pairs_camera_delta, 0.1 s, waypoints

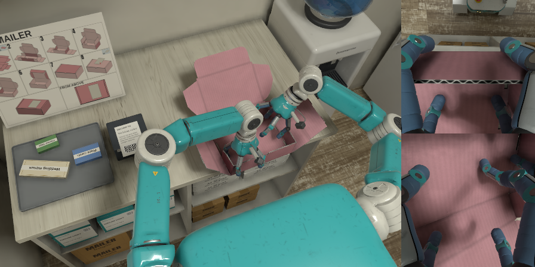R 213 -28 1165, -52 61 59, -81 -57 -12, 100, tips 0 -61 123, 53 0 123, 0 53 123, -60 0 123. L 140 88 1148, 4 64 77, -38 72 -58, 92, tips 0 53 123, 55 0 123, 0 -53 123, -53 0 122. Base. Camera 1901, 2 -52 -85

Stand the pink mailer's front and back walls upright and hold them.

R: position x=+0 y=-37 z=-24 rotation rx=-2.7 ry=-3.2 rz=+8.9 grip=-4 thumb thumb_x=+0 thumb_y=+6 thumb_z=+0 index index_x=+0 index_y=+0 index_z=+0 middle middle_x=+0 middle_y=+0 middle_z=+0 ring ring_x=+6 ring_y=+0 ring_z=+0 | L: position x=-1 y=+4 z=+9 rotation rx=+0.3 ry=-0.1 rz=+0.3 grip=-1 thumb thumb_x=+0 thumb_y=-1 thumb_z=+0 index index_x=-3 index_y=+0 index_z=+1 middle middle_x=+0 middle_y=+0 middle_z=+0 ring ring_x=+0 ring_y=+0 ring_z=+1 | base forward=+0 left=+0 turn_left=+0.0
